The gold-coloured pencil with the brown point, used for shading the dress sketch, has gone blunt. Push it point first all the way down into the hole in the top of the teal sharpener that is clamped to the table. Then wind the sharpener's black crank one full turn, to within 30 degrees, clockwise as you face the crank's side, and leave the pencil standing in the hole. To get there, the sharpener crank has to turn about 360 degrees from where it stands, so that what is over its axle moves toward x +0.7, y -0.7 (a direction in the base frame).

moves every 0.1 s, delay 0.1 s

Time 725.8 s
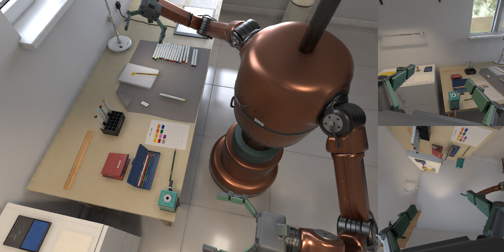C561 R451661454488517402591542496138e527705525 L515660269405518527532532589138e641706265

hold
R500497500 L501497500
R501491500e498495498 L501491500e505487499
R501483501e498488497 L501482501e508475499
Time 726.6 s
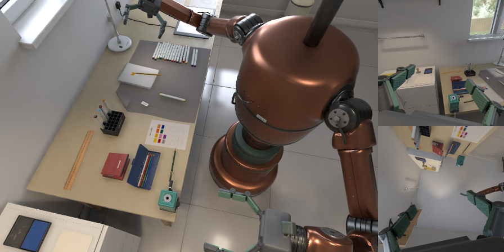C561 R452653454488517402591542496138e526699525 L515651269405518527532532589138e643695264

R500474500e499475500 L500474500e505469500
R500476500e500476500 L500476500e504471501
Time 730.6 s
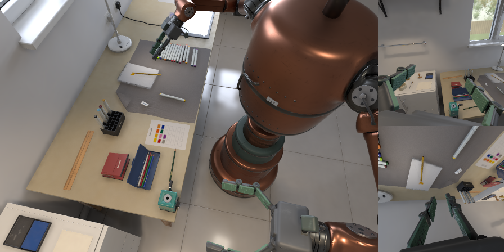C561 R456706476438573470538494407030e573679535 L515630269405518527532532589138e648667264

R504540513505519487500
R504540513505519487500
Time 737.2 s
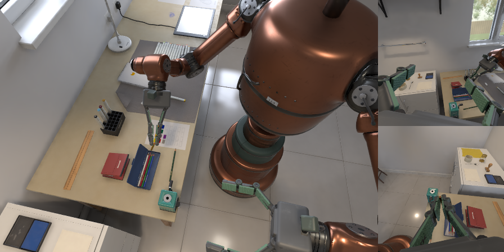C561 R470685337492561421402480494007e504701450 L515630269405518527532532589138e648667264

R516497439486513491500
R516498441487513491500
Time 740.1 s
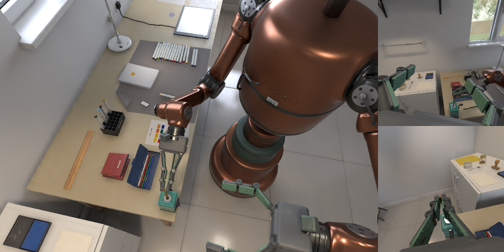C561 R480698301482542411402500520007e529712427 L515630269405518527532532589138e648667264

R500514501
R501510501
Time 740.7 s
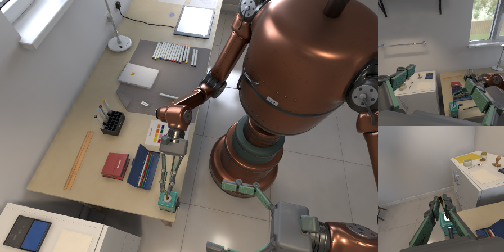C561 R480703301482542411402500520015e531713429 L515630269405518527532532589138e648667264

hold
hold
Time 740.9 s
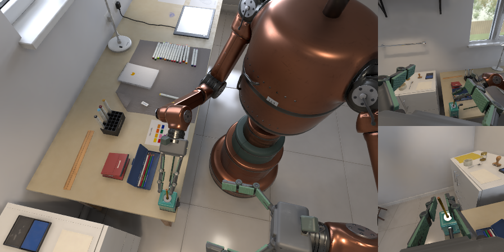C561 R480703301482542411402500520032e531713428 L515630269405518527532532589138e648667264

hold
R500498500
R500498501
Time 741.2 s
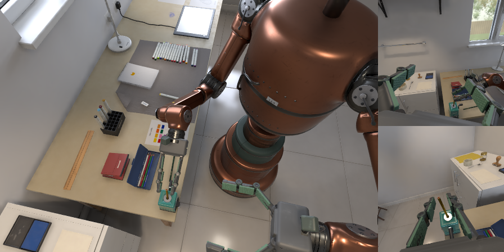C561 R480703301482543411402500520036e531713428 L515630269405518527532532589138e648667264

R501498506501500500500
R502500512503500500500
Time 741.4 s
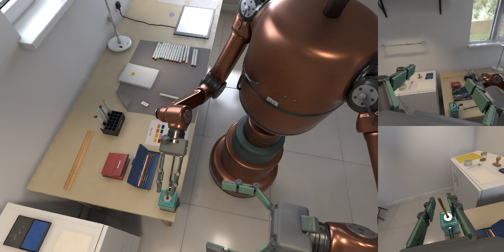C561 R480703301482543411402500520036e530713428 L515630269405518527532532589138e648667264

R504503519507501499500e494500509
R505507524511500498500
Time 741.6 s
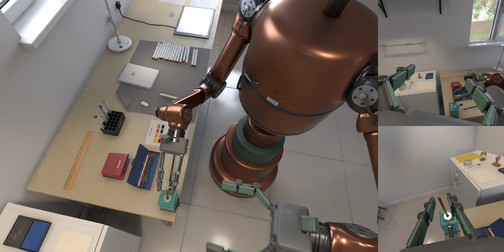C561 R481703302482543412402500520036e530714429 L515630269405518527532532589138e648667264

R505513523515500497500
R504517519518500496500
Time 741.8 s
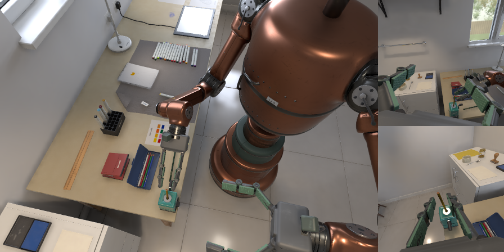C561 R481704306482549415402500521036e529713431 L515630269405518527532532589138e648667264

R504521516520500495500
R504522514521500495500
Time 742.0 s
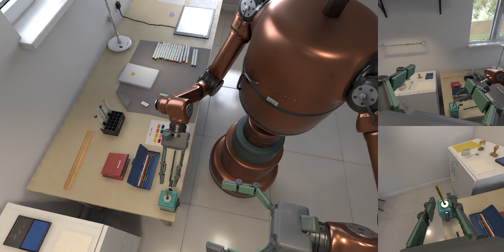C561 R482707310483558420402500520036e527712431 L515630269405518527532532589138e648667264

R503523514522500495500
R502522514521500496500
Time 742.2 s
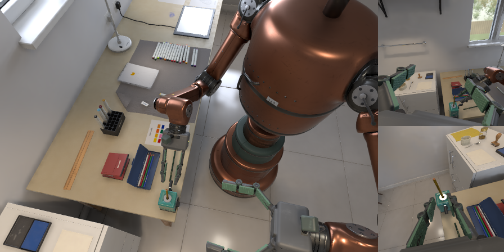C561 R483710313485567428402500520036e523711430 L515630269405518527532532589138e648667264

R502522513520500496500
R502522510518500496500
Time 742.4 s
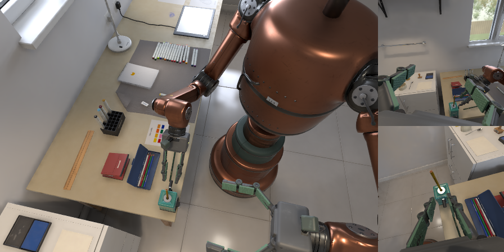C561 R483715315487577437402500521036e520708427 L515630269405518527532532589138e648667264

R501522505514500497500
R500522499510500498500
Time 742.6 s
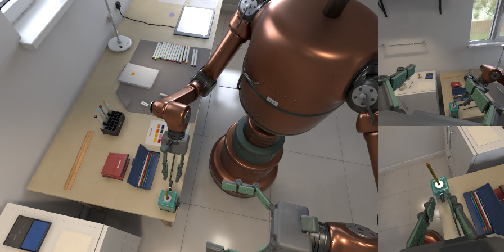C561 R484718317488582444402500520036e518706425 L515630269405518527532532589138e648667264

R499522495506499499500
R499520492504499499500
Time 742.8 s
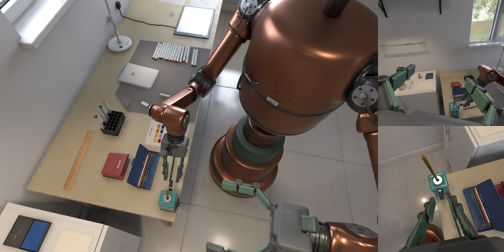C561 R484723317490587452402500521036e516704423 L515630269405518527532532589138e648667264

R498515493
R499510494501500500500
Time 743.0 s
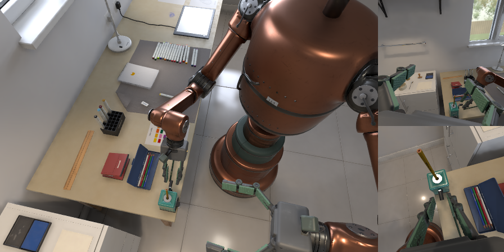C561 R483726316491589455402500520036e516704421 L515630269405518527532532589138e648667264

hold
R500502499
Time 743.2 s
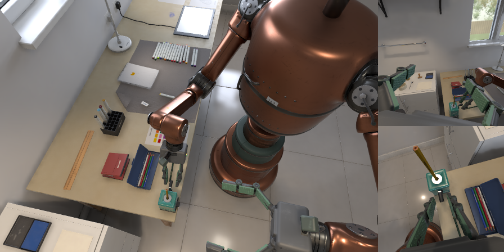C561 R483729315491589456402500520036e516703420 L515630269405518527532532589138e648667264

hold
hold
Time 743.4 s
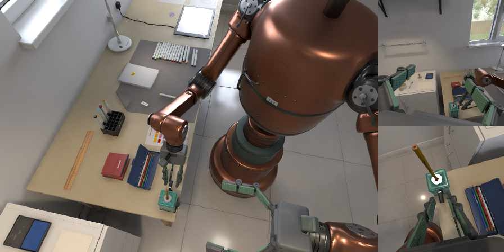C561 R483729314491589456402500520036e516703420 L515630269405518527532532589138e648667264

R500500501500500500472
hold
hold
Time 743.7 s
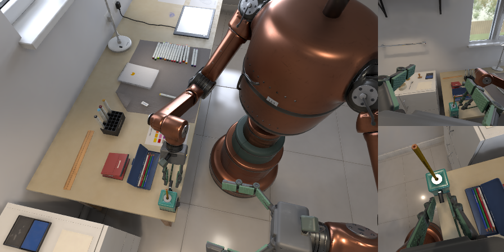C561 R483729314491589456402500520033e517703420 L515630269405518527532532589138e648667264

hold
hold
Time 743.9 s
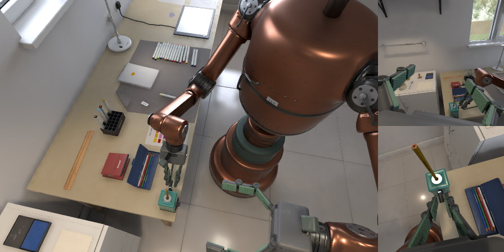C561 R483729314491589456402500520018e517703420 L515630269405518527532532589138e648667264

hold
hold
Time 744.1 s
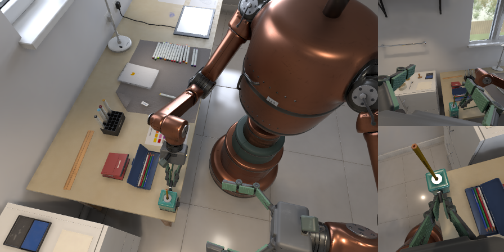C561 R483729314491589456402500520012e517703420 L515630269405518527532532589138e648667264

hold
R498500501
R493501502500500500490
R486504503
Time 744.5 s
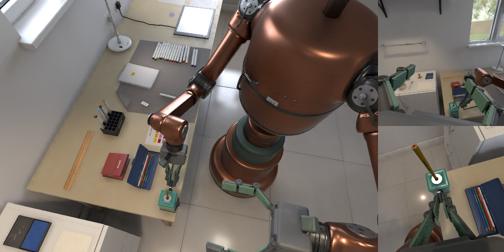C561 R483729314491589456402500520012e516703420 L515630269405518527532532589138e648667264

R480509504
R478515505
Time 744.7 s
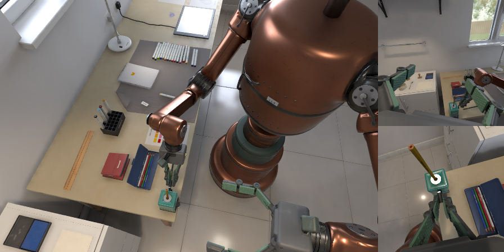C561 R482729315491589456402500520012e516703420 L515630269405518527532532589138e648667264

R481521504
R486525503
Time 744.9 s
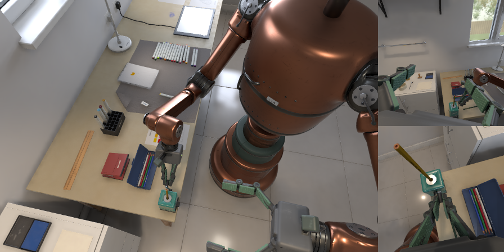C561 R478731315492589455402501519012e515703421 L515630269405518527532532589138e648667264

R493528502
R500529500
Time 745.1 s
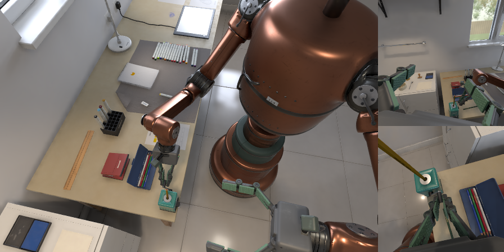C561 R475735316491589455402500520012e515703422 L515630269405518527532532589138e648667264

R508529499
R515525497
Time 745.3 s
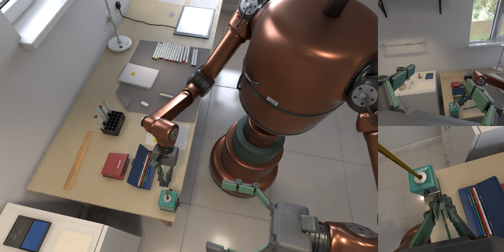C561 R474740316491589455402500520012e516704423 L515630269405518527532532589138e648667264

R522520496
R528513494
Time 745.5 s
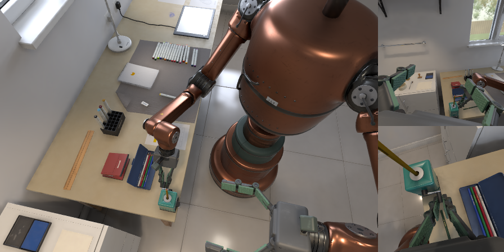C561 R475745316490589455402499521012e517705424 L514630269405518527532532589138e648667264

R532504493 L502499501
R532494493
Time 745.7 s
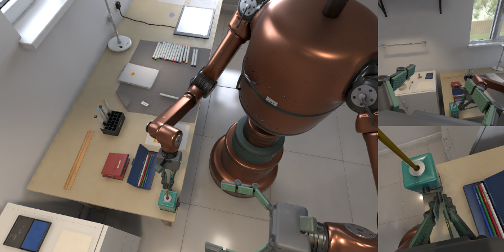C561 R478749315491589456402500521012e519707424 L514630269405518527532532589138e648667264

R529487494499499501504
R524482495499499500490
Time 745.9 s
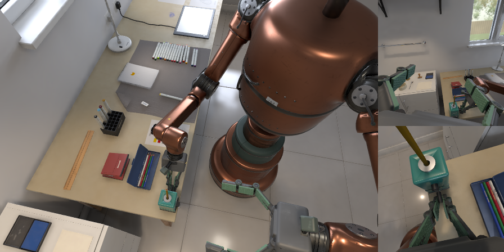C561 R482749315491590457402500521012e522708423 L515630269405518527532532589138e648667264

R520479495499499500494
R514476496499500500494 L500499500
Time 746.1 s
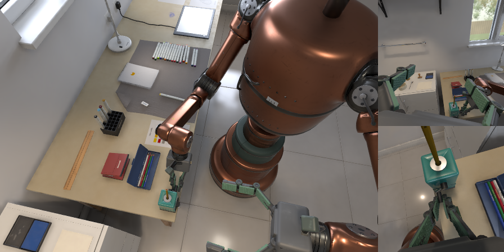C561 R488746313491589456402500520012e523708423 L515630269405518527532532589138e648667264

R509472497
R502470499
